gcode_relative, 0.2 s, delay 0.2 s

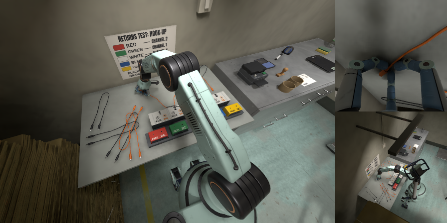R 639 185 861, 15 21 -97, -81 59 0, 16, tips 0 -16 132, 13 9 130, -15 9 133. Base. Camera 37 188 1503, 51 -16 -85, -31 -95 0

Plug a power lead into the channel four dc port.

G91 G1 X-0.2 Y0.3 Z-1.8 A0.0 B0.0 C0.0 S5.7
M100 (thumb) 0.0 2.3 0.0
M100 (index) -1.3 -0.4 -0.1
M100 (middle) 3.0 -0.6 0.1
